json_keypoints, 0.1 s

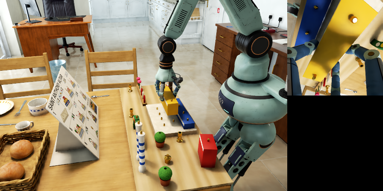R 372 -23 137, 1 1 -100, 100 -2 1, 52, tips 0 -45 147, 21 16 145, -25 16 145. Base. Camera 636 922 663, -15 -87 -47, -98 18 -2
{"arm": {"points": [371.0, -23.7, 257.4, 336.5, -22.1, 137.1, 408.1, -23.7, 137.8], "thumb": [0.0, -45.2, 146.5], "index": [21.0, 16.2, 145.4], "middle": [-24.6, 16.3, 145.2]}, "base": [0.0, 0.0, 0.000]}

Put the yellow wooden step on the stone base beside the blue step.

{"arm": {"points": [359.0, -8.8, 235.4, 330.5, -7.4, 115.5, 387.2, -8.2, 115.4], "thumb": [0.0, -35.7, 145.3], "index": [19.0, 8.2, 143.4], "middle": [-21.7, 12.2, 143.8]}}
